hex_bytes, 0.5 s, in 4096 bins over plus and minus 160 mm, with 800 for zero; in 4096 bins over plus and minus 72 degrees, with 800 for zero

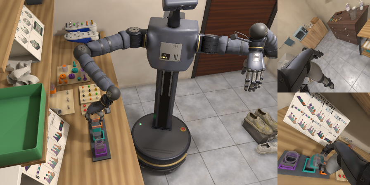R -231 1024 879, -3 100 -4, -100 -3 3, 31, tips 15 22 124, 24 68 125, 6 69 125, -10 42 56, -22 42 51. L 499 713 865, 0 100 0, 15 0 99, 96, tips 15 12 123, 21 -106 124, 4 -106 125, -13 -107 122, -28 -104 102. Base. Camera 1184, 1 68 74, 100 -1 0

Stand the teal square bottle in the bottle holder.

8187A684B7FC7D17FFD45800800800800800800800800800800800800800800800800800800800800800000800800800800800800800800800800800800800800800800800800
